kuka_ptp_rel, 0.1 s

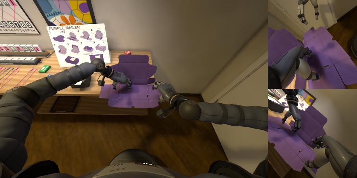R joints 58 61 -89 139 -3 -60 80, 454 -131 891, 40 14 -90, 85 31 43, 60, tips 15 9 124, 21 84 125, 4 84 125, -12 85 122, -27 87 109. L joints 66 37 -76 89 93 -57 -42, 540 79 839, 4 0 -100, -10 99 0, 76, tips 15 -1 124, 21 -92 125, 4 -92 125, -12 -93 122, -28 -94 107. Torso joints 659. Base. Head 0 52. Camera 125 0 1363, 62 0 -79, 0 -100 0

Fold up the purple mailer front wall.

R: PTP_REL {A1 -3.86, A2 -3.44, A3 -1.06, A4 -0.79, A5 -7.46, A6 -2.88, A7 1.48}
L: PTP_REL {A1 -0.29, A2 -1.08, A3 0.21, A4 -1.69, A5 0.93, A6 -0.51, A7 -2.29}
L: GRIP(75.5)
